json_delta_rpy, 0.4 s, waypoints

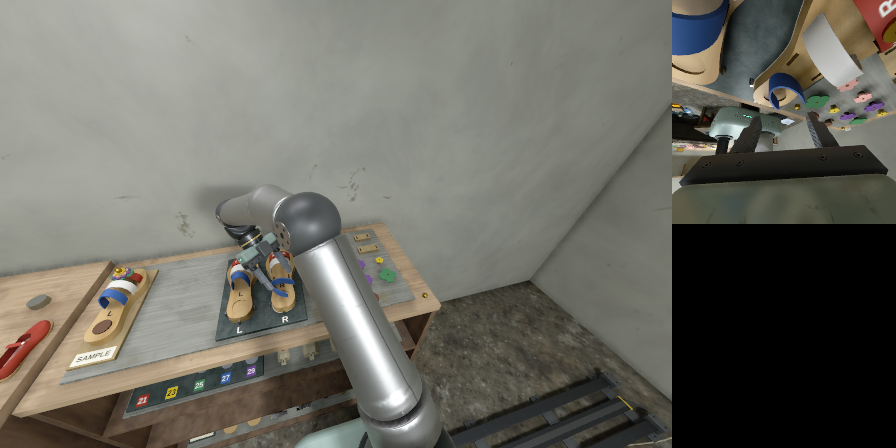R 471 190 107, -46 -43 -78, 68 -73 1, 65. Base. Camera 17 129 624, 77 -19 -60, -24 -97 0

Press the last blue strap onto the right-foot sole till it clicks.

{"arm": {"position": {"x": 3.6, "y": -2.8, "z": -18.9}, "rotation": {"roll": -0.8, "pitch": 1.1, "yaw": 17.5}}, "base": {"forward": 0.1, "left": 0.0, "turn_left": 0.0}}
